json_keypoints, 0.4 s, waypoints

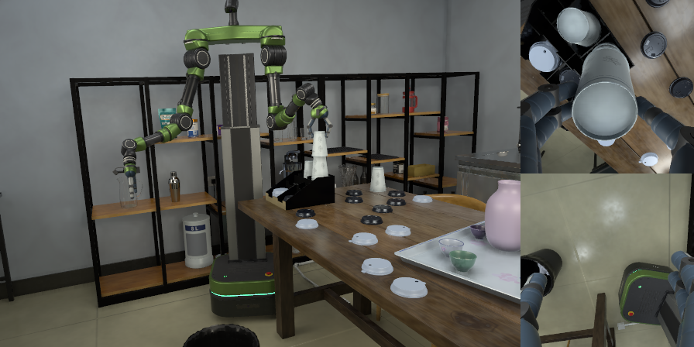R 464 -544 874, 0 0 -100, -97 -26 0, 126, tips 0 -74 145, 12 73 147, -12 73 147. L 393 426 1117, -1 0 -100, 38 92 0, 55, tips 0 35 145, 12 -38 146, -12 -37 146. Base. Camera 2404 94 1276, -99 1 -17, 2 100 -5
{"right": {"points": [464.7, -544.0, 993.6, 535.0, -525.3, 873.4, 393.9, -562.9, 873.8], "thumb": [0.0, -74.4, 145.5], "index": [11.5, 73.3, 146.5], "middle": [-11.5, 72.9, 147.0]}, "left": {"points": [393.4, 426.6, 1237.5, 407.0, 460.9, 1117.3, 378.6, 392.0, 1117.6], "thumb": [0.0, 34.5, 144.9], "index": [11.5, -37.6, 146.2], "middle": [-11.5, -36.6, 146.1]}, "base": [0.0, 0.0, 0.000]}

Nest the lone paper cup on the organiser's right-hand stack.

{"right": {"points": [464.4, -543.8, 993.7, 534.7, -525.2, 873.5, 393.5, -562.8, 873.9], "thumb": [0.0, -74.7, 145.3], "index": [11.5, 73.9, 146.5], "middle": [-11.5, 73.3, 146.9]}, "left": {"points": [392.8, 426.4, 1165.3, 403.7, 453.8, 1045.2, 380.9, 398.6, 1045.4], "thumb": [0.0, 29.5, 143.8], "index": [11.5, -32.5, 145.6], "middle": [-11.5, -33.3, 145.8]}, "base": [0.0, -0.2, 0.000]}
